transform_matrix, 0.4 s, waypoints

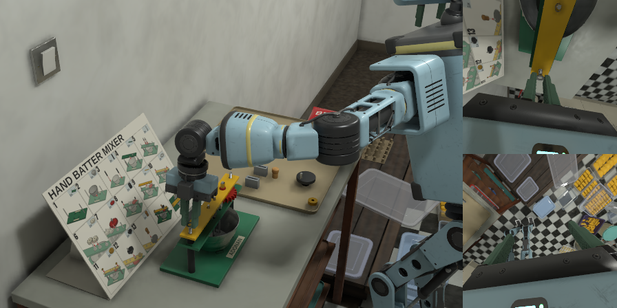R 383 -347 346, 0 0 -100, 0 -100 0, 110. L 195 806 171, -8 15 -99, -88 -48 0, 14. Base. Camera -730 1453 1067, 65 -54 -53, -64 -77 1
right matrix: 1.000 0.000 0.002 0.383 0.000 -1.000 0.001 -0.347 0.002 -0.001 -1.000 0.346; gripper: 0.110
left matrix: 0.469 -0.880 -0.079 0.195 -0.867 -0.475 0.152 0.806 -0.171 -0.003 -0.985 0.171; gripper: 0.014
base: 0.000 0.000 0.000

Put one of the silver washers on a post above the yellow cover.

right matrix: 1.000 0.000 0.003 0.383 0.000 -1.000 0.001 -0.347 0.003 -0.001 -1.000 0.346
left matrix: 0.448 -0.880 -0.159 0.196 -0.829 -0.475 0.295 0.803 -0.335 0.000 -0.942 0.168; gripper: 0.012
